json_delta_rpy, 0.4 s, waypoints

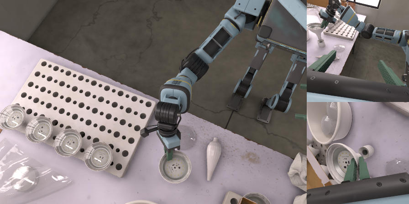R 767 -289 191, 49 23 -84, -51 -71 -49, 8. L 413 59 319, 13 -92 -37, -99 -12 -5, 110. Camera 937 -174 1257, -30 -23 -93, -45 89 -8

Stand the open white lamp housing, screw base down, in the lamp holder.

{"right": {"position": {"x": 5.4, "y": 2.9, "z": 0.3}, "rotation": {"roll": 1.0, "pitch": 0.1, "yaw": -0.6}, "grip": 0.00}, "left": {"position": {"x": -0.2, "y": -0.1, "z": 0.1}}}
